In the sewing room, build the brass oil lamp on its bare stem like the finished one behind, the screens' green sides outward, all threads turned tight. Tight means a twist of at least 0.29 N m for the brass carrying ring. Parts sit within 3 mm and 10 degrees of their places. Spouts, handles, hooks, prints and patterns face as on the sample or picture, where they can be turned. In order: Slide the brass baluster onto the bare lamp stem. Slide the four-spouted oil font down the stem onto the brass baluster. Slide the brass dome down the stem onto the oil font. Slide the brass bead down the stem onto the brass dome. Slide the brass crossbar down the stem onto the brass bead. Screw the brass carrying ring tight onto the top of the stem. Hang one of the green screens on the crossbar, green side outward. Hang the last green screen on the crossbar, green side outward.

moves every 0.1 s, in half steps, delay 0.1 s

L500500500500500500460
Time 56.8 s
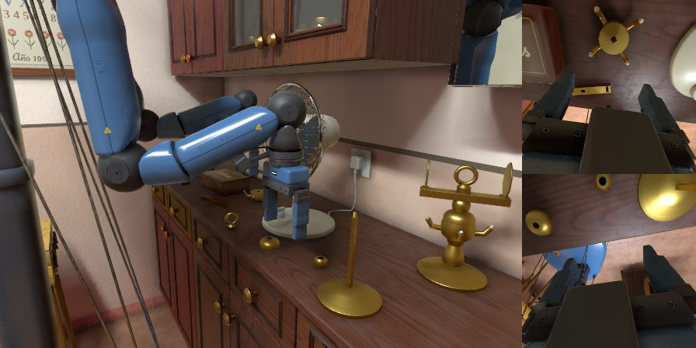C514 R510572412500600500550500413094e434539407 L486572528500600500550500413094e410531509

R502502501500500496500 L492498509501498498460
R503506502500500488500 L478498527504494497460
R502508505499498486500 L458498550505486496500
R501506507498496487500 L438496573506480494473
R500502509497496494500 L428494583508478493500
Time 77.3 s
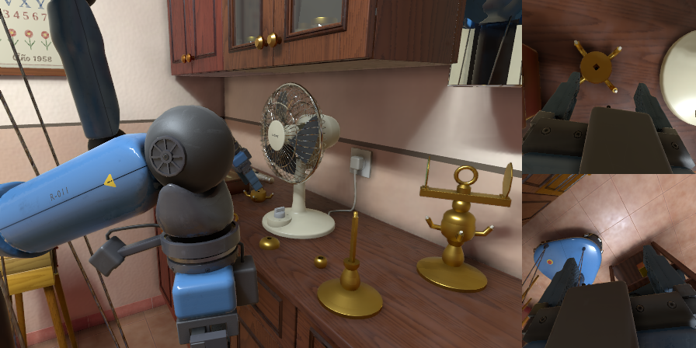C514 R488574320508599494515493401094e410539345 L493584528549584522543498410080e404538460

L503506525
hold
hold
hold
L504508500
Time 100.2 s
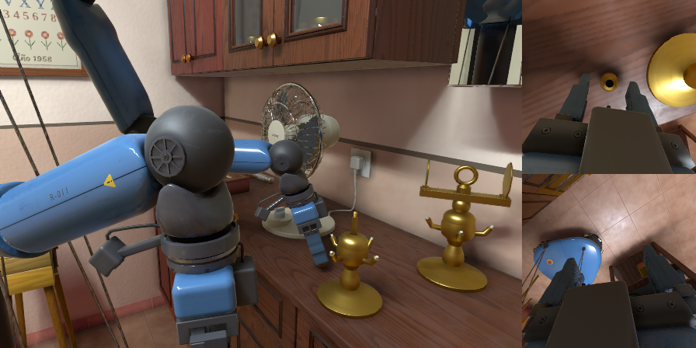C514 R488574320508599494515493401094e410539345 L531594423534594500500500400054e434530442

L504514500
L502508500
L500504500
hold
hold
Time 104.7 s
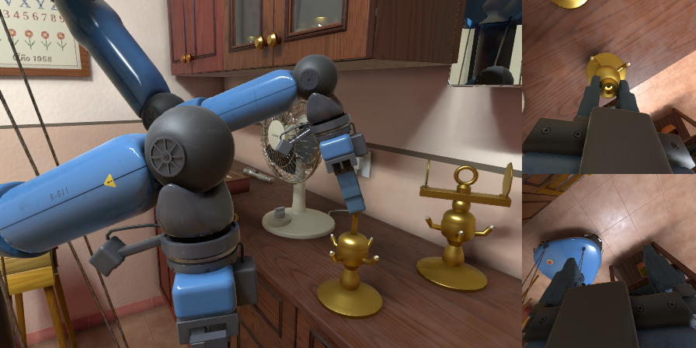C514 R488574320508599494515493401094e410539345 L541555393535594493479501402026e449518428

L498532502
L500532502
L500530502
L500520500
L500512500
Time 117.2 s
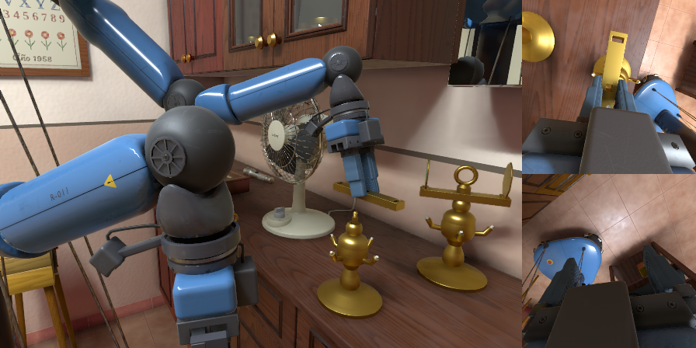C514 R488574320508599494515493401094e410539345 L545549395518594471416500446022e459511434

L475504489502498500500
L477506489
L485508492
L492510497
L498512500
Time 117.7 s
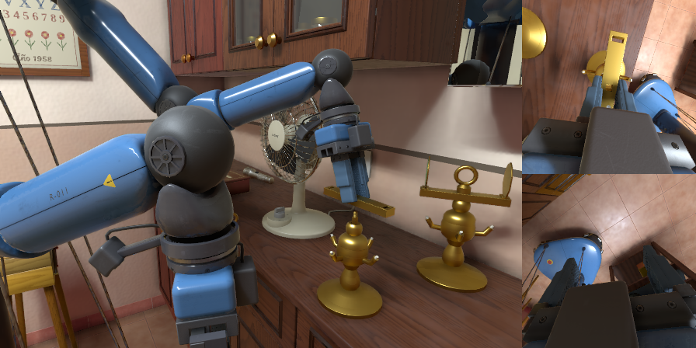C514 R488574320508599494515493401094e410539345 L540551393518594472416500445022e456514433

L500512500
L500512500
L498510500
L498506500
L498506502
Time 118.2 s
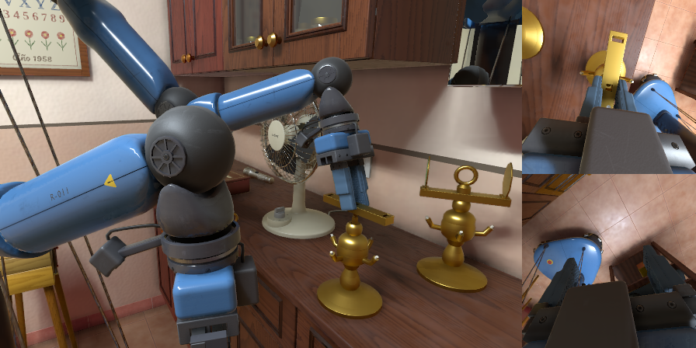C514 R488574320508599494515493401094e410539345 L540554393518594472416500445022e455515433

L500502502500500500500
hold
hold
hold
L498502502
L498506502
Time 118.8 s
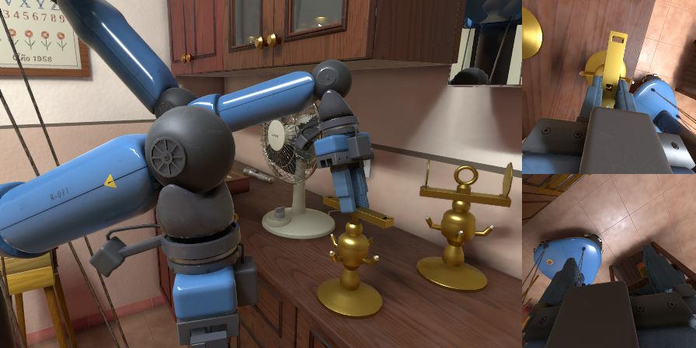C514 R488574320508599494515493401094e410539345 L540555393518594472416500445022e455515433

L498512502
L498516502
L498516502
L498512502
hold
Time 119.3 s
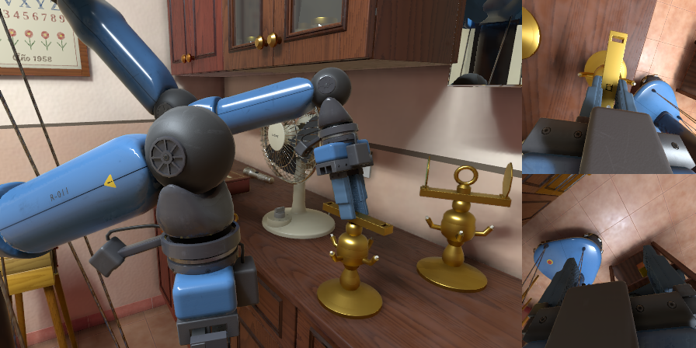C514 R488574319508599494515493401094e410539345 L540559393518594472416500445022e454515434

hold
hold
L498500502500500500519
hold
hold
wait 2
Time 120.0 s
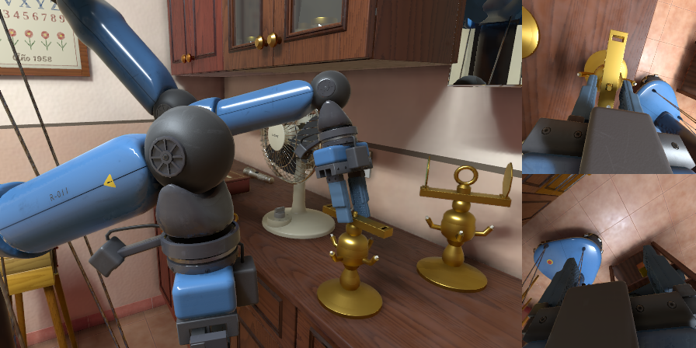C514 R488574320508599494515493401094e410539345 L540560393519594472416500445041e454516434

hold
L498492502
L495480508500498500500
L485468523502492502500
L471462545501486506500
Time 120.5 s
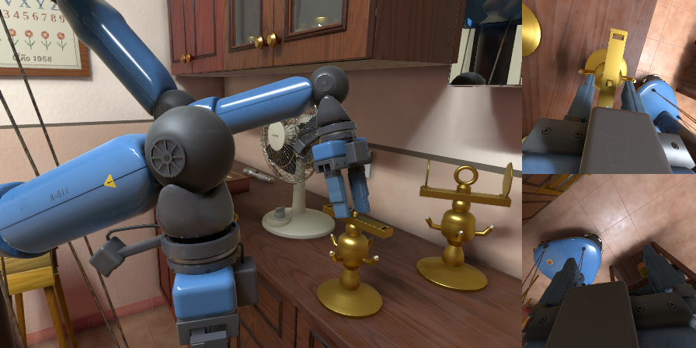C514 R488574320508599494515493401094e410539345 L540558394519594472417500445041e453516434

L459466564501478508490
L450476575503470508500
L443490580503468508500
L437506580505466507500
L437518580505464507500
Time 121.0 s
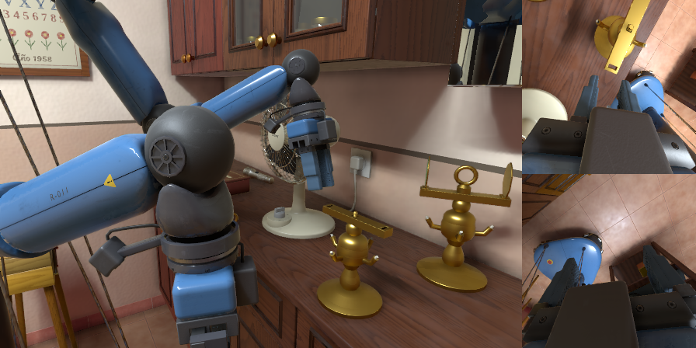C514 R488574320508599494515493401094e410539345 L526551413519596479433496425031e445524441

L435526577505464507500
L435532579505464509500
L433536583503462510500
L432538585503462510500
L435538579505464511500
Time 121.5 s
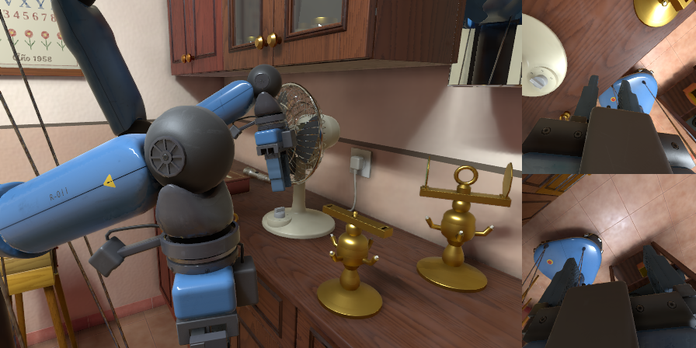C514 R488574320508599494515493401094e410539345 L508559435517598489464496407031e428533449

L437536578507466511500
L437538578507466511500
L437540578505466511500
L439544576505466511500
L442550574505466511500
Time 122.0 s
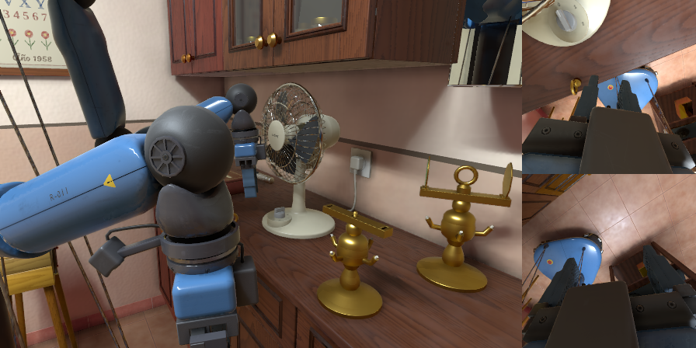C514 R488574320508599494515493401094e410539345 L491570457509600498496498400031e412538453

L442556572503466510500
L449552561501470510500
L461540544499478508500
L477524526499486506500
L491510509
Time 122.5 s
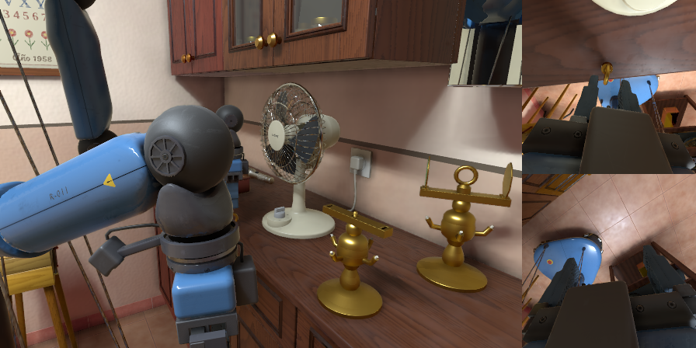C514 R488574320508599494515493401094e410539345 L478583473501600500523500403031e402539454

hold
hold
hold
L502508498500502500500
L502518498500504500500
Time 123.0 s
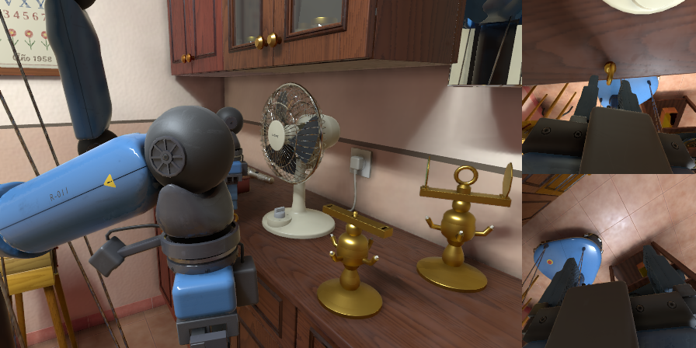C514 R488574320508599494515493401094e410539345 L478583473500600500524500403031e401539454

L502528498
L502536498500502500500
L500534498
L500528500
L500520500
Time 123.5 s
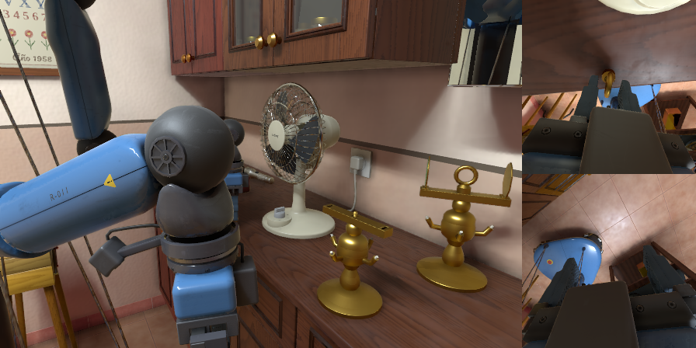C514 R488574320508599494515493401094e410539345 L478592473500600500522500402031e401539454

L500510500
L500504500
hold
hold
L500498500500500500469
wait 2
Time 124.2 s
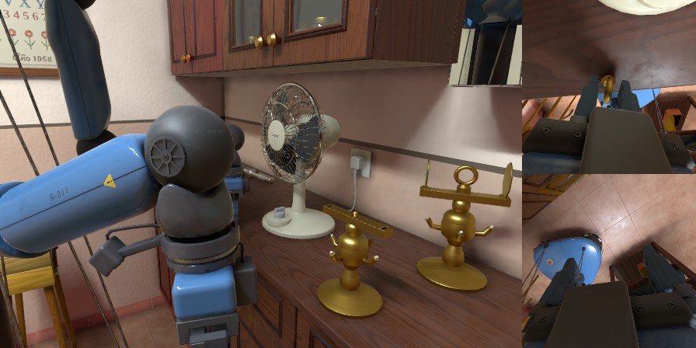C514 R488574320508599494515493401094e410539345 L478594473500600500522500402031e401539454

hold
hold
hold
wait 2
L500492500
L500482500
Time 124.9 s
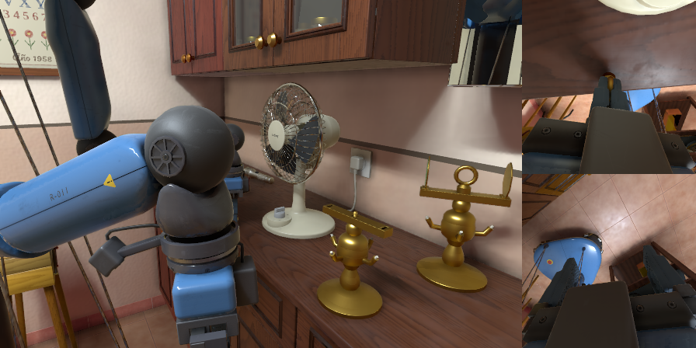C514 R488574320508599494515493401094e410539345 L478594473500600500522500402007e401539454

L502464496500496498500
L509452489498490498500
L523452470496476498500
L541456452494462497500
L551458439494450497500
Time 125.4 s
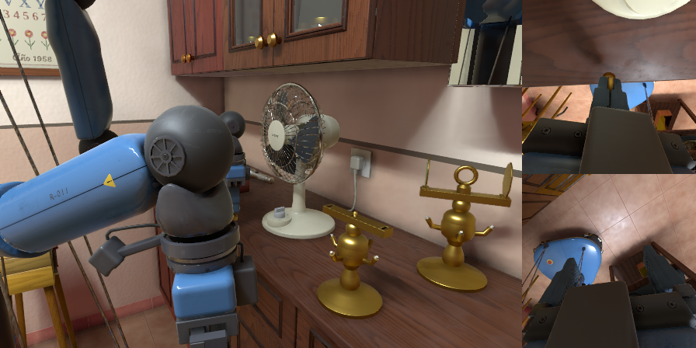C514 R488574320508599494515493401094e410539345 L481584470502600499531499405007e403539454

L556458432494442497500
L556458430496442498500
L554458431496444498500
L551456433498444498500
L551456433498444498500
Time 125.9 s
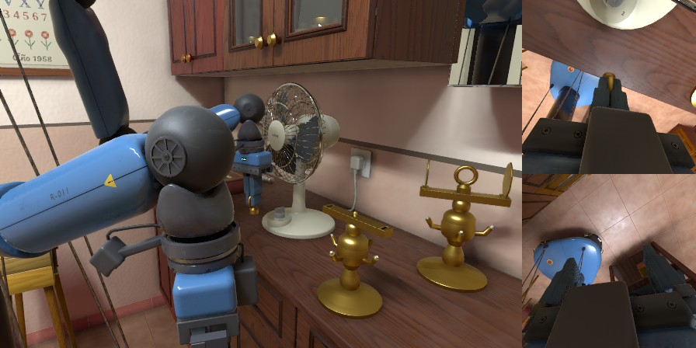C514 R488574320508599494515493401094e410539345 L495573452505600497574495433007e416537453

L555458436496446496500
L559456436495446493500
L559454438492446495500
L559454440492446495500
L560452444492448495500
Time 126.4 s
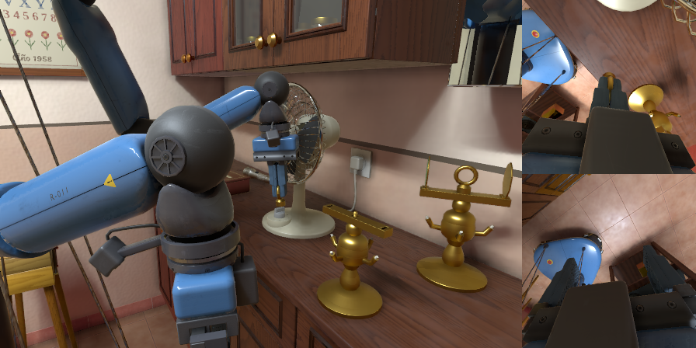C514 R488574320508599494515493401094e410539345 L511561434510600498597490478007e432532447

L558450444492448497500
L559450440494446499500
L557452436494444501500
L549462435495444506500
L539474436497446508500
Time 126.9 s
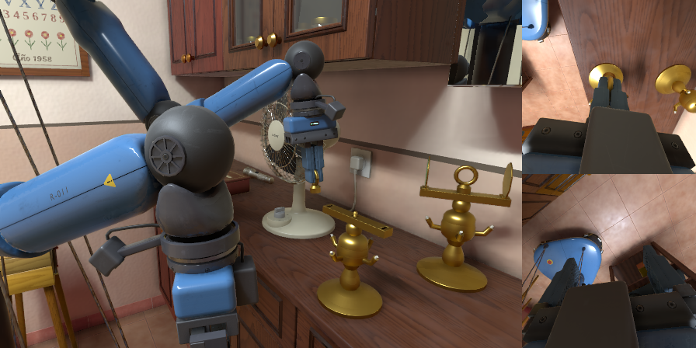C514 R488574320508599494515493401094e410539345 L527548417512599498595489530007e449520438

L531484435499448510500
L525492436499450512500
L516498447499460510500
L508500463499472508500
L502500480500484504500
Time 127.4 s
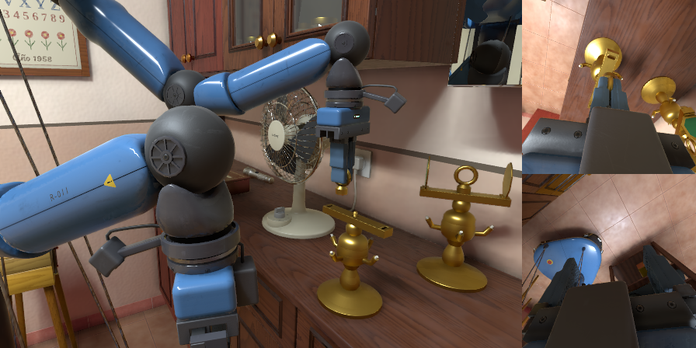C514 R488574319508599494515493401094e410539345 L536545400502600501572498569007e462505427

hold
hold
hold
hold
L500500500
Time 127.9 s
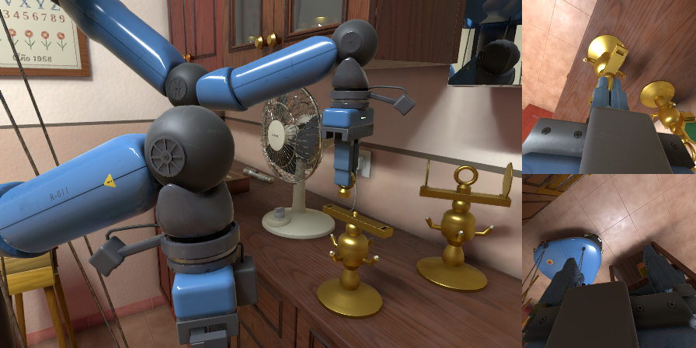C514 R488574320508599494515493401094e410539345 L536545398500600500567500574007e463503426

L504502496
L509504491
L514506483498500498500
L518510478
L516512480
